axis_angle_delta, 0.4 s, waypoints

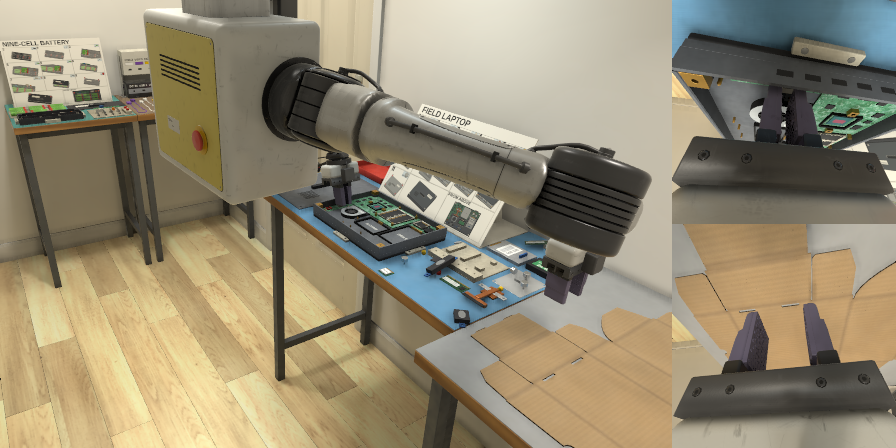R 386 -483 125, 0 0 -100, 100 -5 0, 38. L 435 198 41, -3 -27 -96, 100 -8 0, 9. Base. Camera -433 -840 624, 57 70 -44, 79 -62 3

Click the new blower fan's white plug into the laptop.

right position: 0.0 0.0 0.0; rotation: -0.92 0.39 -0.06 0.1
left position: -0.1 0.1 0.0; rotation: 0.88 0.47 -0.07 0.2; gripper: 0.7
base: 0.0 0.0 0.0
